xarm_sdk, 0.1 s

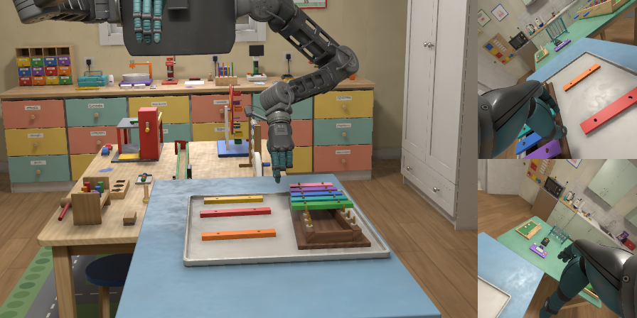R 625 -28 498, 0 0 -100, 100 0 0, 96, tips 15 -12 123, 21 106 124, 4 106 125, -13 107 122. L 342 251 114, 1 0 -100, -100 -1 -1, 18, tips 15 -24 125, 16 -69 126, 6 -43 73, -10 -40 65. Camera 1924 67 555, -97 5 -24, 6 100 -2
right.set_servo_cartesian([624.9, -27.8, 497.9, -180.0, 0.0, 90.0])
right.set_gripper_position(850)
right.move_thumb(14.9, -12.0, 123.1)
right.move_index(21.1, 105.6, 124.2)
right.move_middle(3.9, 106.3, 125.3)
right.move_ring(-12.6, 106.7, 121.6)
left.set_servo_cartesian([342.2, 251.0, 113.6, -179.3, -0.1, -89.5])
left.set_gripper_position(156)
left.move_thumb(14.9, -23.6, 124.8)
left.move_index(15.6, -69.3, 125.7)
left.move_middle(5.9, -43.1, 73.0)
left.move_ring(-9.9, -40.2, 65.1)

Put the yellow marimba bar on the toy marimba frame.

right.set_servo_cartesian([625.0, -27.7, 497.6, -180.0, 0.0, 90.0])
left.set_servo_cartesian([305.2, 214.1, 98.7, -179.5, -0.1, -89.6])
left.set_gripper_position(152)
left.move_thumb(14.8, -23.5, 124.8)
left.move_index(15.4, -68.9, 125.7)
left.move_middle(5.8, -43.3, 73.5)
left.move_ring(-9.9, -40.4, 65.7)
